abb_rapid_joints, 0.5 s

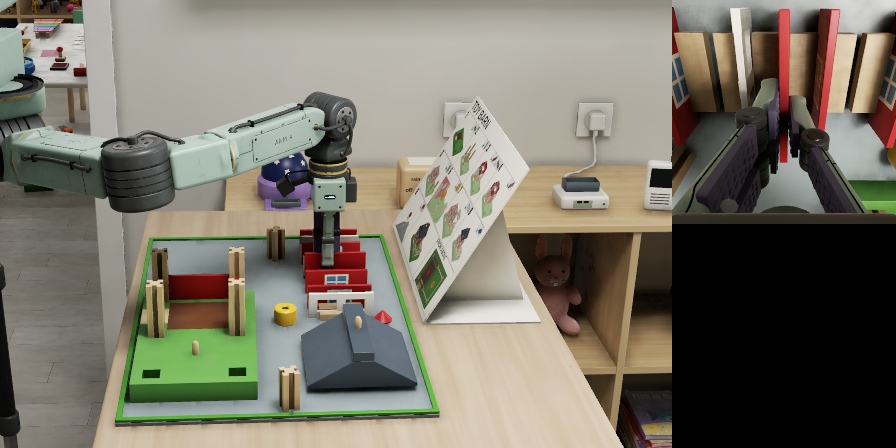R joints 43 97 -86 97 97 -92 43, 750 59 62, 0 0 -100, 21 -98 0, 5. Torso joints 605. Base. Camera 971 -1671 815, -11 92 -37, 99 13 2
MoveAbsJ [42.6,96.7,-86.5,97.1,96.9,-92.4,42.7], vmax, fine, tool0;
g_MoveTo 5.1;
Set_torso [604.7];
Set_base [0.0,0.0,0.0];

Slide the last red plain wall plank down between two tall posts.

MoveAbsJ [49.9,101.9,-78.0,100.1,103.9,-99.2,40.4], vmax, fine, tool0;
g_MoveTo 0.0;
Set_base [-0.3,0.2,0.0];
